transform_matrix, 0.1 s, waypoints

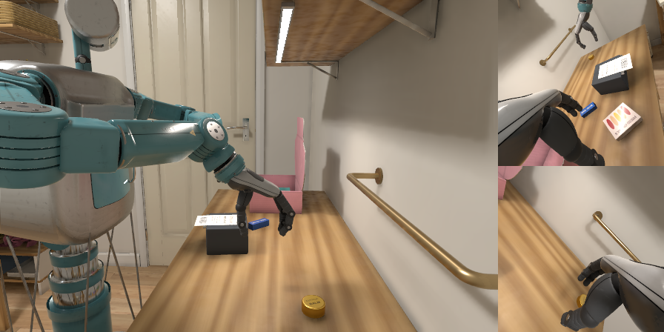R 568 -207 132, 5 1 -100, 99 14 5, 64, tips 15 7 124, 21 86 125, 4 86 125. L 440 204 133, 2 -1 -100, -75 67 -2, 85, tips 15 3 124, 21 -97 125, 4 -97 126. Base. Camera 577 -796 378, -6 98 -19, 100 6 0
right matrix: -0.142 0.988 0.053 0.568 0.990 0.141 0.009 -0.207 0.001 0.054 -0.999 0.132; gripper: 0.064; thumb: 0.015 0.007 0.124; index: 0.021 0.086 0.125; middle: 0.004 0.086 0.125
left matrix: -0.666 -0.745 0.016 0.440 -0.746 0.666 -0.005 0.204 -0.007 -0.015 -1.000 0.133; gripper: 0.085; thumb: 0.015 0.003 0.124; index: 0.021 -0.097 0.125; middle: 0.004 -0.097 0.126
base: 0.000 0.000 0.000

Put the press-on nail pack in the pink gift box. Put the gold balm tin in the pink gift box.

right matrix: -0.142 0.988 0.053 0.568 0.990 0.141 0.008 -0.207 0.000 0.054 -0.999 0.132
left matrix: -0.666 -0.745 0.016 0.440 -0.746 0.666 -0.006 0.204 -0.006 -0.015 -1.000 0.133; gripper: 0.084; index: 0.021 -0.097 0.126
base: -0.014 -0.052 -0.001
